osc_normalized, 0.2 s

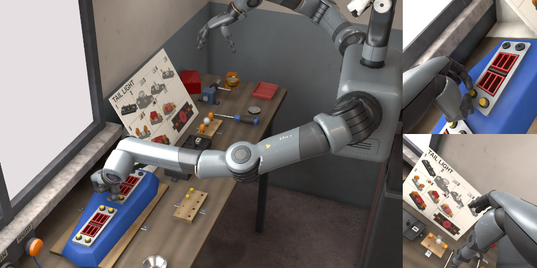R 558 -233 361, 0 0 -100, 100 0 0, 96, tips 17 -13 122, 29 106 123, 6 107 125, -18 107 121. L 756 287 63, 0 -6 -100, -84 54 -3, 0, tips 12 -35 107, 25 -54 108, 6 -45 63, -14 -43 56. Base. Camera 128 1464 1181, 23 -80 -56, -96 -28 1

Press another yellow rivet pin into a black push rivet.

[0.000, 0.000, 0.000, 0.000, 0.000, 0.000, -1.00, 0.000, 0.000, 0.000, 0.000, 0.000, 0.000, 0.000, 0.000, 0.000, 0.000, 0.000, 0.000, -0.001, 0.000, 0.062, 0.000, 0.000, 0.000, 0.99, -0.044, 0.102, 0.060, 0.006, -0.087, 0.064, 0.000, 0.000, 0.000, 0.000, 0.000, 0.000, 0.000, 0.000, -0.001]
